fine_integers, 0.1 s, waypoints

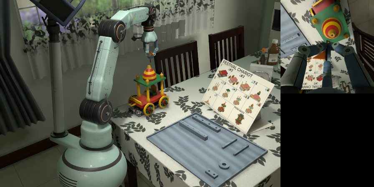R 485 36 348, -4 -3 -100, 96 29 -4, 0, tips 0 -8 146, 6 3 146, -7 4 146. Base. Camera -853 -871 961, 71 53 -47, 57 -82 -6
48500,3615,34807,-18644,-25086,673,0,0,-835,14590,570,319,14619,-746,434,14623,0,0,0

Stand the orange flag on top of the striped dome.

49030,4956,33807,-18618,-25093,598,0,0,-390,14403,-32,-27,14225,-76,6,14233,-9,-6,0
